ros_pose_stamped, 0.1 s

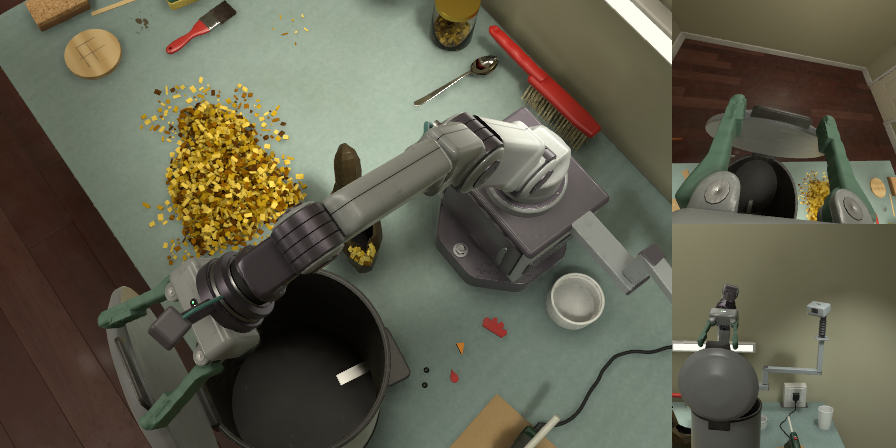R 593 16 612, 82 -14 -56, -16 -99 1, 88. Camera 526 246 1350, -21 -30 -93, -81 59 -1
pose: {position: {x: 0.5929, y: 0.0165, z: 0.6123}, orientation: {x: 0.880, y: -0.070, z: 0.469, w: 0.041}}
gripper: {position: 0.0884}

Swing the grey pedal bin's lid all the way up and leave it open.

pose: {position: {x: 0.5788, y: 0.0194, z: 0.6153}, orientation: {x: 0.880, y: -0.070, z: 0.469, w: 0.041}}
gripper: {position: 0.1000}
